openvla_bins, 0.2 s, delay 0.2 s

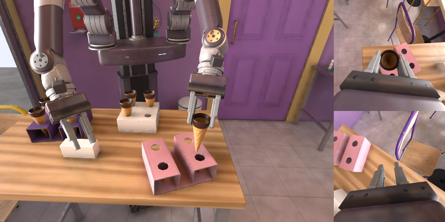R -216 81 504, 40 91 1, -74 33 -58, 30. L 89 28 503, -20 97 -15, -96 -16 25, 46. Base. Camera 1307, 0 -86 -50

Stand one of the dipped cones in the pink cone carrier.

128 128 128 128 128 128 81 128 145 137 128 128 128 118 128 128 128
